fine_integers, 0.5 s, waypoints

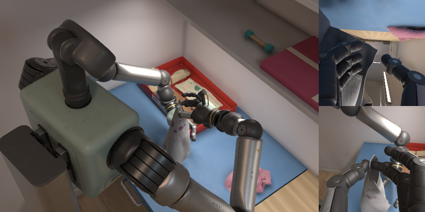R 444 -34 381, 2 95 -32, 100 -1 3, 0, tips 0 -11 145, 23 30 147, 0 5 143, -23 30 147. L 511 -29 107, -32 -87 -38, 94 -34 0, 32, tips 0 26 145, 23 -24 146, 0 -24 146, -23 -24 146. Base. Camera -283 -606 1349, 50 47 -73, 69 -73 1
44442,-3359,38105,-14468,-14575,-10688,0,0,-1128,14550,2303,2955,14694,0,530,14321,-2303,2972,14699,51143,-2858,10748,17908,12591,-11978,3187,0,2562,14500,2303,-2398,14621,0,-2395,14623,-2303,-2409,14621,0,0,0

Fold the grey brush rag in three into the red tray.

44460,-3357,38109,-14465,-14573,-10692,0,0,-741,14373,2303,2960,14687,0,-235,13948,-2303,3049,14755,51063,-2736,10722,17909,12587,-11972,3237,0,2591,14551,2303,-2447,14647,0,-2450,14649,-2303,-2439,14622,-2,-5,1
